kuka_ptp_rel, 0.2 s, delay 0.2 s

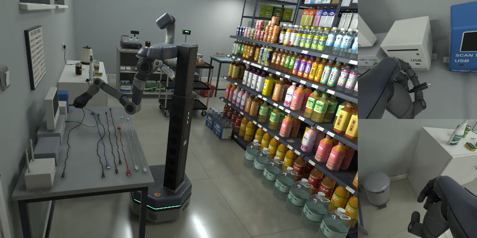R joints 87 36 -71 113 54 -80 12, 440 -274 158, 0 34 -94, 100 0 0, 10, tips 17 29 106, 17 65 108, 6 43 74, -10 40 66, -21 39 60. L joints 30 17 -21 94 -20 -79 72, 521 367 68, 32 -11 -94, -26 -97 2, 0, tips 19 -35 106, 20 -56 107, 7 -45 63, -10 -43 56, -22 -42 51. Torso joints 612. Base. Camera -863 1616 752, 40 -84 -37, -88 -46 10

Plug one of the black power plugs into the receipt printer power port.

R: GRIP(10.1)
L: PTP_REL {A1 -1.28, A2 0.53, A3 0.69, A4 -0.63, A5 -3.00, A6 -4.48, A7 6.23}
L: GRIP(0.0)
